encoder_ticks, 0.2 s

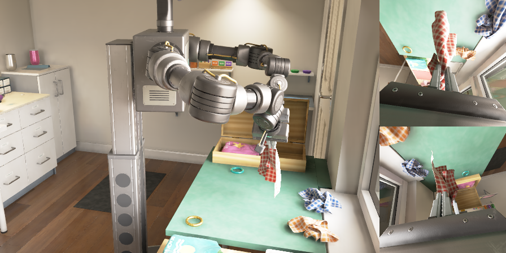R joints 81 70 -94 127 -40 4 70, 439 -245 285, 21 66 -72, -96 29 -1, 2. L joints 84 0 -90 89 -61 1 70, 455 -141 264, -10 -48 -87, 96 -29 5, 11. Torso joints 802. Base. Camera 209 -1473 742, -4 95 -31, 100 4 1
2974,2848,975,3488,1593,2097,2849,2,3006,2045,1021,3056,1351,2060,2845,11,802,0,0,2048

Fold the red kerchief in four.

3074,2797,998,3503,1438,2123,2940,3,2987,2054,1041,3063,1372,2053,2866,8,802,0,0,2048
